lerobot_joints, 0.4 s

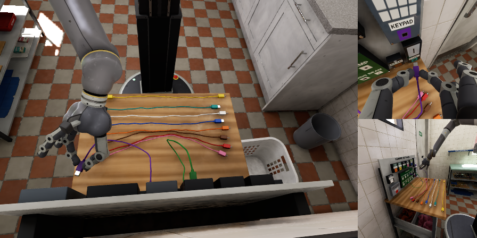R joints 57 64 38 109 43 -43 48, 667 -300 982, 60 -34 -73, -52 -85 -3, 10, tips 0 -20 176, 30 97 175, 0 14 177, -30 101 174. Torso joints 968. Camera 863 -119 1565, -45 17 -88, 16 98 11
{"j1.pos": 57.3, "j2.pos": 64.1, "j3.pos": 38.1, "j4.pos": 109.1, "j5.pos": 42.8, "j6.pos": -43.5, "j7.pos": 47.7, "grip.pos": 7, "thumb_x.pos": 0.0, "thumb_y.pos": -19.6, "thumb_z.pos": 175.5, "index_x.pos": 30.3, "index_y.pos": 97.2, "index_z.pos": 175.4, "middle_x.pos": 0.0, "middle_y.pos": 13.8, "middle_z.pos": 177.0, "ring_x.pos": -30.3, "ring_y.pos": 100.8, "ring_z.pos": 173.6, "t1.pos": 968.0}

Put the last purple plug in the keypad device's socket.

{"j1.pos": 62.7, "j2.pos": 57.6, "j3.pos": 39.1, "j4.pos": 107.3, "j5.pos": 31.8, "j6.pos": -21.5, "j7.pos": 33.5, "grip.pos": 0, "thumb_x.pos": 0.0, "thumb_y.pos": -0.9, "thumb_z.pos": 167.6, "index_x.pos": 30.3, "index_y.pos": 94.1, "index_z.pos": 176.4, "middle_x.pos": 0.0, "middle_y.pos": -12.0, "middle_z.pos": 165.2, "ring_x.pos": -30.3, "ring_y.pos": 94.2, "ring_z.pos": 176.6, "t1.pos": 967.7}
